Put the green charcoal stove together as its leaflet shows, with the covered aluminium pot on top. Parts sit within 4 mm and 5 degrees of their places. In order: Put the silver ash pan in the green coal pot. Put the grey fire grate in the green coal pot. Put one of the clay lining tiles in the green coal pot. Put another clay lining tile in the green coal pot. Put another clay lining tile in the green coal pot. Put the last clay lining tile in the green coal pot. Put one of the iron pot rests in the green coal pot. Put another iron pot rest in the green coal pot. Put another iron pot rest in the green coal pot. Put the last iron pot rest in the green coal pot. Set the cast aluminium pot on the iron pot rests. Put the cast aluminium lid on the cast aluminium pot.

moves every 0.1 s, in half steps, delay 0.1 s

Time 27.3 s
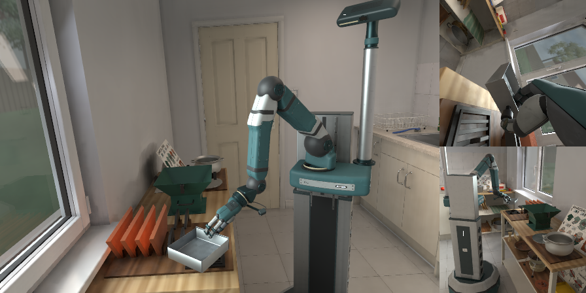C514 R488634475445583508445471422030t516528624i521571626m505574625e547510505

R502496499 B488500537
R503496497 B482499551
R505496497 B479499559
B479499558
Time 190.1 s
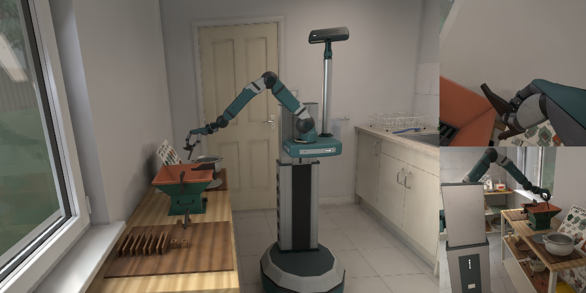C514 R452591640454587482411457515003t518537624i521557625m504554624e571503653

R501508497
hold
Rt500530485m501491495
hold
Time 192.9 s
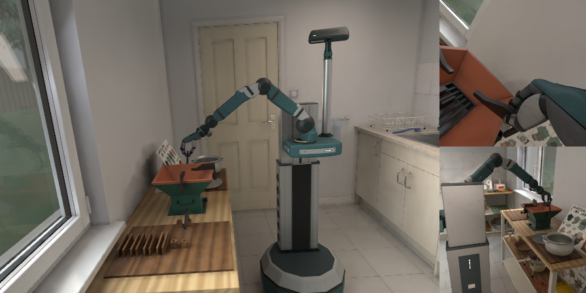C514 R448600635480598498403480490004t514537624i521556625m504557625e563511651

hold
hold
hold
hold
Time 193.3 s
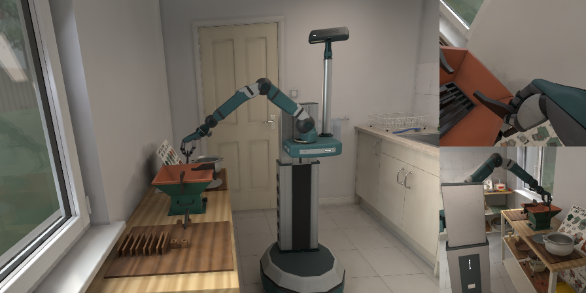C514 R448600635480598498403480490004t514537624i521556625m504557625e563511651

R500498496
hold
hold
hold
R501488497
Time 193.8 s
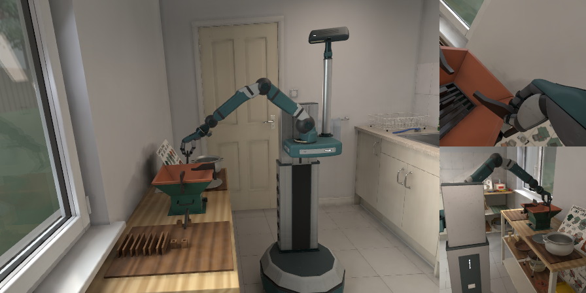C514 R448600635480598498403480490004t514537624i521556625m504557625e563511650

R501478497t503530486
R501480497
hold
hold
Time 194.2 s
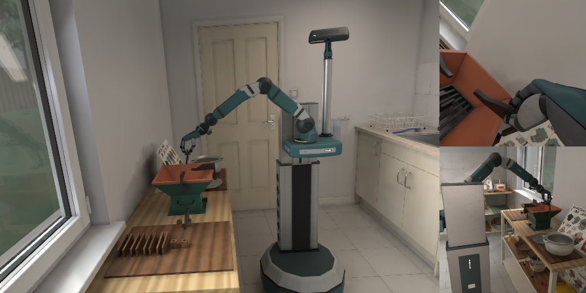C514 R448597635480598498403480490004t514537624i521556625m504557625e563510650

hold
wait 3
R501498502
hold
hold
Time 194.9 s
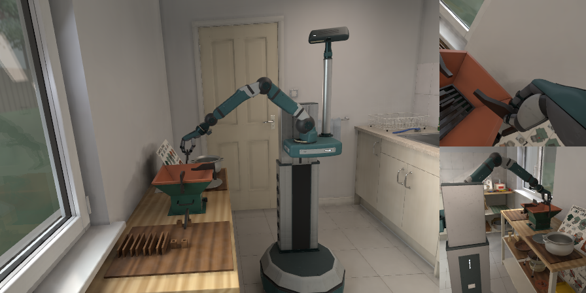C514 R448597635480598498403480490004t514537624i521556625m504557625e563510650

hold
R506496504494506505500
R510496507489510510500
R511496506484512514500
R511498506483514515500
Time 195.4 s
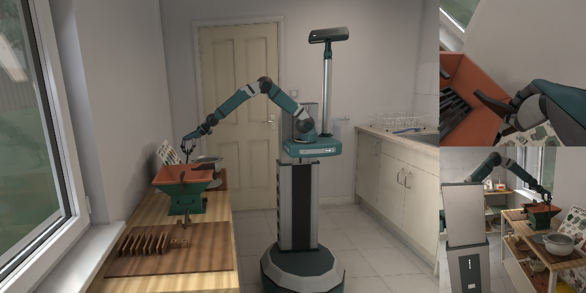C514 R449597635477597495403476494004t514537624i521556625m504557625e565509651

R511498506483514515500
R510498508482512513500t504530486
R510496508482512513500
R512498508482512513500
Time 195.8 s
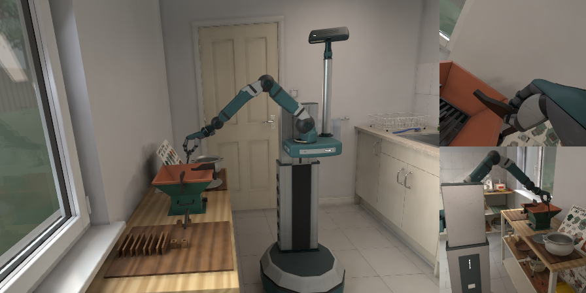C514 R450597636466593486406467507004t514537624i521556625m504557625e567507652

R511498506484510512500
R509500505487508510500
R504502505493504508500
R503506503497502503500
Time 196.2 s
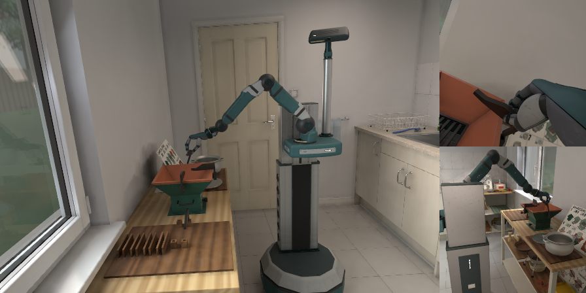C514 R452597637457588478410460518004t514537624i521556625m504557625e568506652

R503506501
R503502501
R507500506
R510498508499502498500
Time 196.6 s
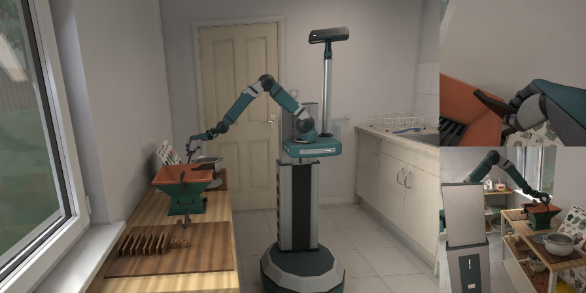C514 R452598638455587477411459519004t514537624i521556625m504557625e567506653

R504498505502500495500
R497498497506496489500
R491498495509496485500
R489498496508494483500
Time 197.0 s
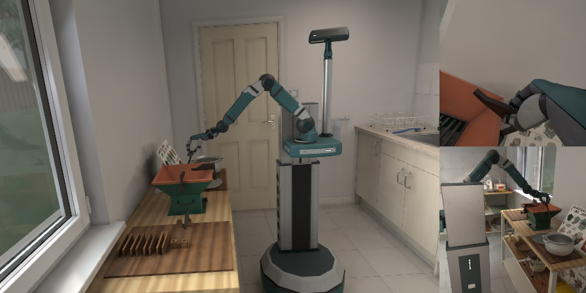C514 R453598638459589479409462518004t514537624i521555625m504557625e568506653

R487500495508494483500
R487500495509494482500
R487502495508494483500
R489500494506494484500
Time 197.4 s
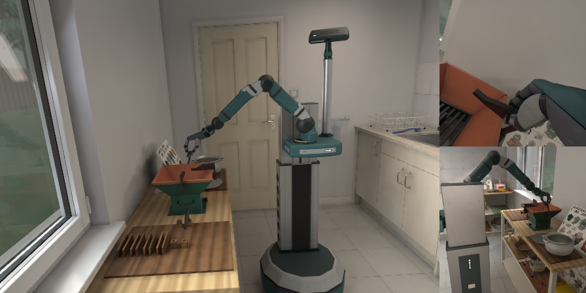C514 R451598637471594483405473512004t514537624i521555624m504557625e566507652

R489502496507496486500t505530486
R490502498506496489500
hold
hold
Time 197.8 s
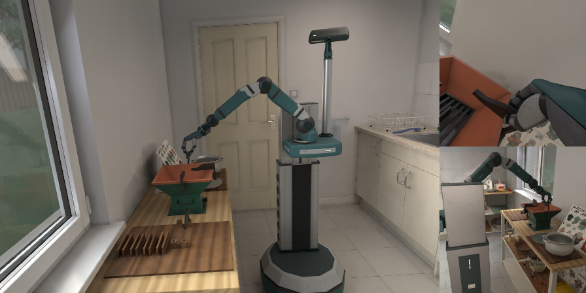C514 R449599636481597486402482508004t514537624i521555624m504557625e564510652

R500498500500500500500
R500498500
hold
hold
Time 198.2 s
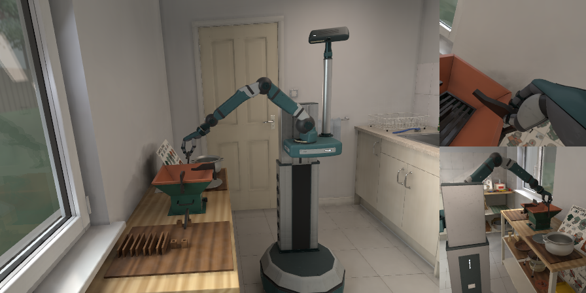C514 R449599636482598487402483507004t514537624i521555624m504557625e563510651

R494504496504496494500
R487510491505494487500
R483516486506492484500
R485518487507492486500
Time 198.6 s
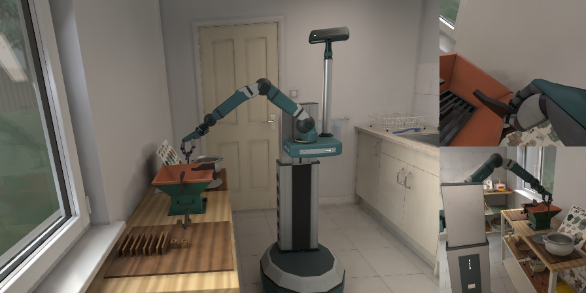C514 R448600635487598489401487505004t514537624i521555624m504557625e561512651

R491520491505494491500
R497522495
R499526498
R502524499
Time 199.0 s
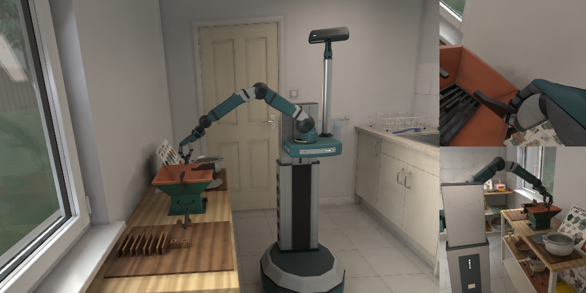C514 R446605634495599492400495500004t515537624i521555625m504556625e557517650

R502516499
hold
hold
hold
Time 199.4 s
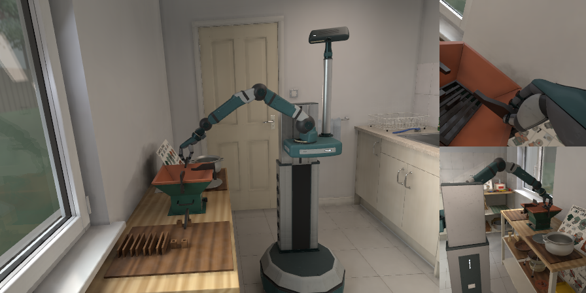C514 R446608634494599491400494500004t515537624i521555625m504556625e556519650

hold
R500498500
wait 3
R500500500t503519493i499488495m501493497
Rt500503499i500498499m500499499
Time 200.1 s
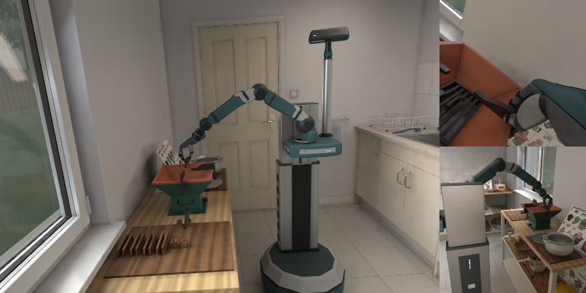C514 R446608634494599492400494500004t515537624i521555625m504556625e556519650

Rt500498500i500502500m500502500
Rt500497500i500504500m499504500
Rt500493500i500507500m500507500
Rt500493499i500508500m500507500
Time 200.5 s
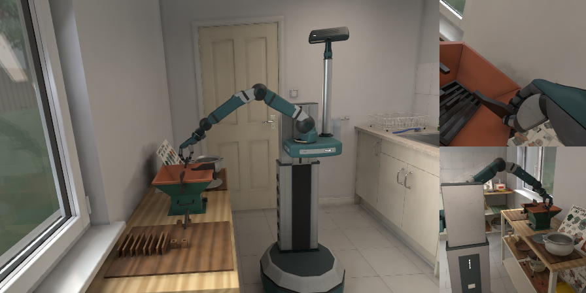C514 R446608634494599491400494500009t515534624i521558625m504559625e556519650

Rt500495500i500505501
Rt500498500m500502500
R500492500
R500470500t500501500
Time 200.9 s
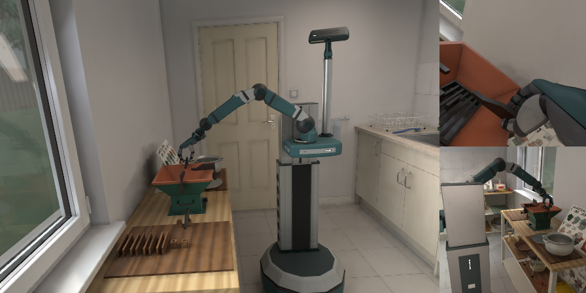C514 R446608634494599491400494501022t515528624i521565626m504565625e556518650

R502448499500500504500
R504440500501498517500
R506446499501496530500
R507458501501494541500
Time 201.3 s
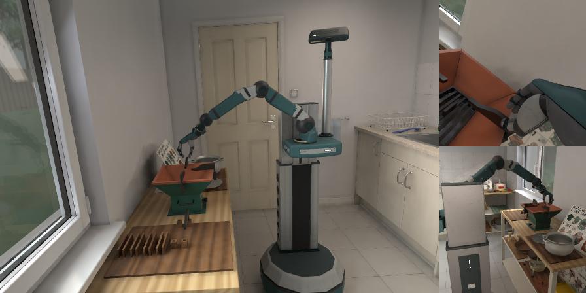C514 R446599634489599491401489500021t515529624i521565626m504565625e560514650

R506468499501496541500
R506478499503496534500
R504486500502498523500
R502494499
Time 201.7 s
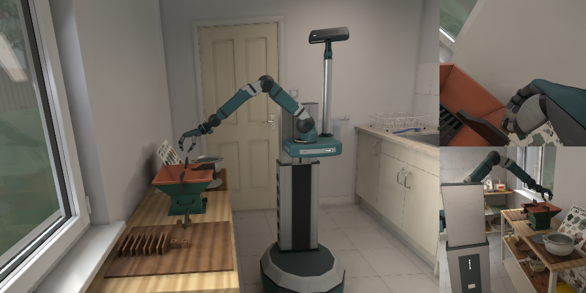C514 R446591634461592492408461496021t515529624i521565626m504565625e567507651

hold
R500500500500500500500
hold
hold
B501500500
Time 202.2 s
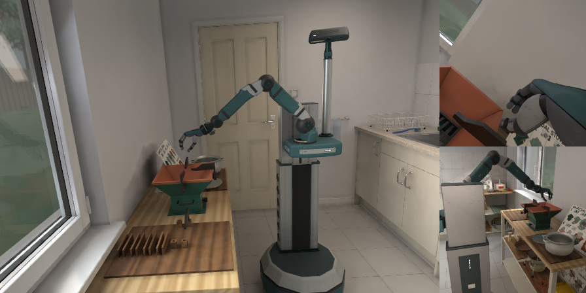C514 R446591634458591492409458496021t515529624i521565626m504565625e567507651

B504500500
B510500500
B517500499
B524500499
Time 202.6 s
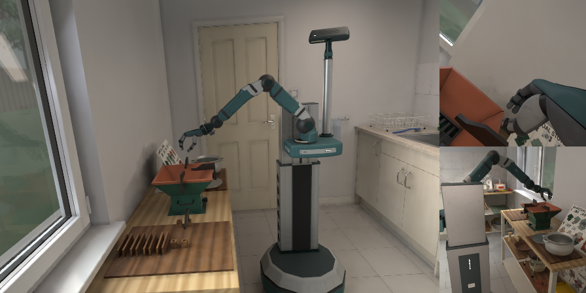C514 R446591632458591492409458496021t515529624i521565626m504565625e567507649

B530500498
B536500498
B542500498
B547500498
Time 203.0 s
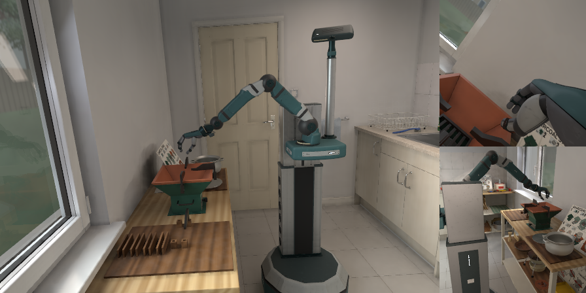C514 R446591619458591492409458496021t515529624i521565626m504565625e567507637

B552500497
B557500497
B561500496
B565500496
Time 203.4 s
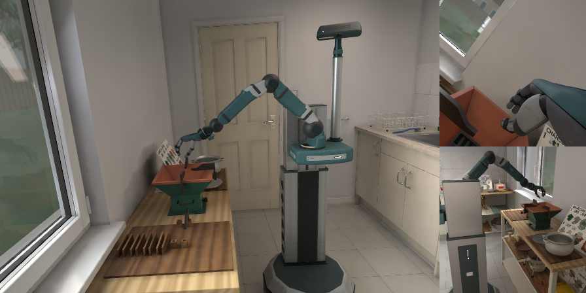C514 R446591598458591492409458497021t515529624i521565626m504565625e567507617

B568500496
B572500497
B573500496
B575499496
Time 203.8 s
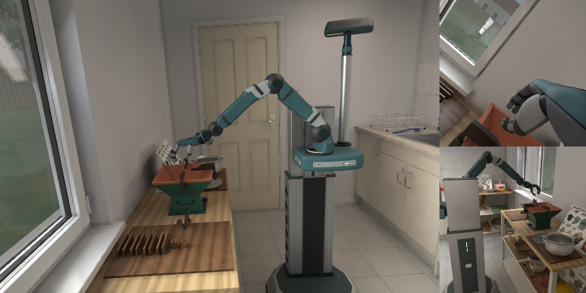C514 R445591571458591493409458498021t515529624i521565626m504565625e566507589

B576499496
B577500497
B577500498
B577500497
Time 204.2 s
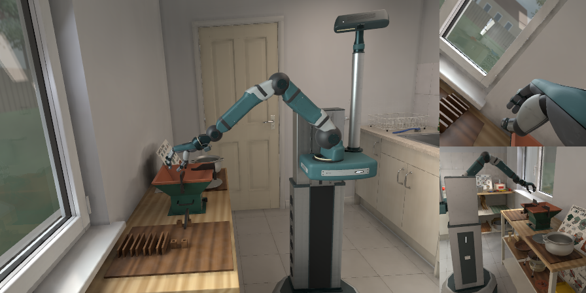C514 R444591541458591493409458499021t515529624i521565626m504565625e566507558

R500500500 B575500496
B573500496
B572500496
B569500496
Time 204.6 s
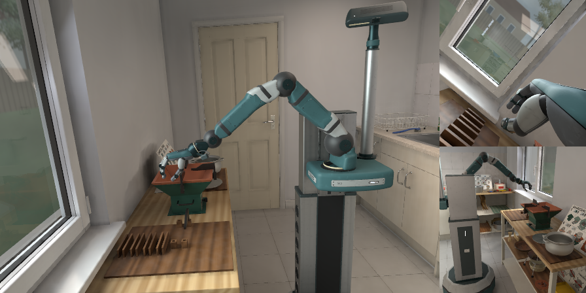C514 R443591512458591493409458500021t515529624i521565626m504565625e564507527

B565500496
B561500497
B558500497
B554500497
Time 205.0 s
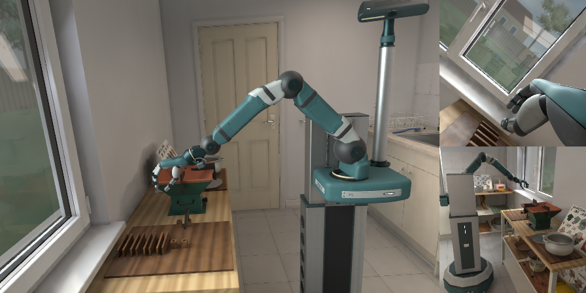C514 R442591486458591494409458500021t515529624i521565626m504565625e563507500

B548500497
B542500498
B537500498
B532500499
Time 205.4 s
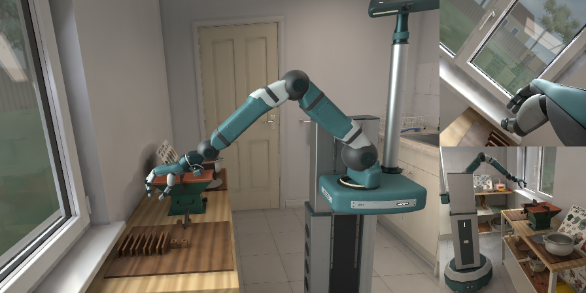C514 R440591467458591494409458501021t515529624i521565626m504565625e562507476

B525500499
B518500499
B512500499
B506500500
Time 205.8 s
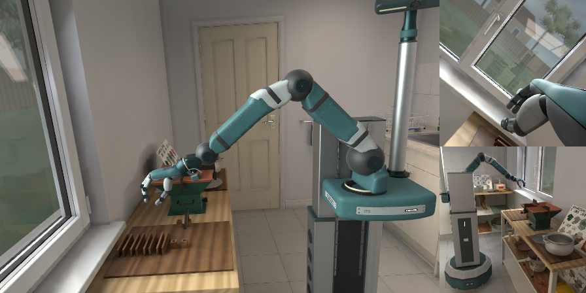C514 R440591459458591494409458501021t515529624i521565626m504565625e561507469

B505500498
B511500492
B521499484
B532499475
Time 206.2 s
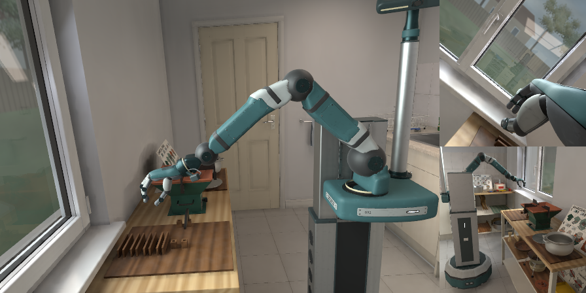C514 R439591459458591495409458504021t515529624i521565626m504565625e561507465

R499500498 B541499469
B549498463
B555497456
B562497451
